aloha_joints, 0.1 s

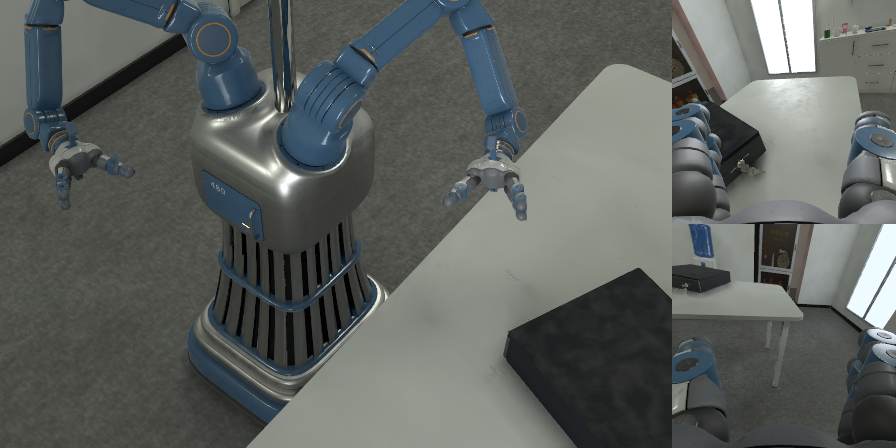R joints 31 41 8 115 68 68 -73, 445 -103 232, 22 97 -7, 97 -21 9, 115, tips 0 -72 116, 15 70 117, -15 70 117. L joints 3 -64 -105 121 43 54 -61, -8 543 238, 92 39 -7, 38 -92 -13, 115, tips 0 72 116, 15 -71 117, -15 -71 117. Torso joints 154. Camera 1147 1131 1561, -51 -44 -74, -64 77 -1
[0.057, -1.110, -1.831, 2.108, 0.746, 0.941, -1.067, 1.00, 0.000, 0.072, 0.116, 0.015, -0.071, 0.117, -0.015, -0.071, 0.117, 0.534, 0.713, 0.146, 2.014, 1.184, 1.188, -1.279, 1.00, 0.000, -0.072, 0.116, 0.015, 0.070, 0.117, -0.015, 0.070, 0.117, 0.154]

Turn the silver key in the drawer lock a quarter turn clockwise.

[0.074, -1.094, -1.810, 2.116, 0.754, 0.946, -1.052, 1.00, 0.000, 0.072, 0.116, 0.015, -0.071, 0.117, -0.015, -0.071, 0.117, 0.530, 0.689, 0.150, 2.021, 1.186, 1.191, -1.262, 1.00, 0.000, -0.072, 0.116, 0.015, 0.070, 0.117, -0.015, 0.070, 0.117, 0.134]
